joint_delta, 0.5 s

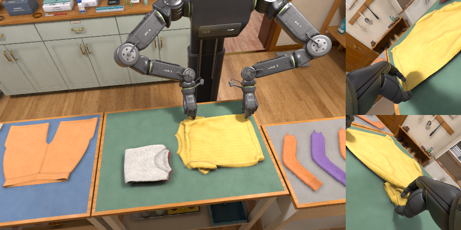R joints 67 49 -125 129 -1 -72 109, 362 -154 823, 5 0 -100, 100 7 5, 13, tips 13 21 105, 13 58 106, 5 36 63, -8 34 56, -18 33 50. L joints 63 39 -116 123 6 -79 108, 388 105 821, 5 0 -100, -100 0 -5, 15, tips 13 -20 104, 13 -59 105, 5 -37 63, -9 -34 56, -18 -33 50. Torso joints 780. Base. Camera 1080 -286 1695, -64 3 -77, 9 99 -4

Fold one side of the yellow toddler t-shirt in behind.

R488494501484491507505500t500500500i500500500m500500500r500500500l500500500 L493497499488493507502501t500500500i500500500m500500499r500500500l501500499 B500500500
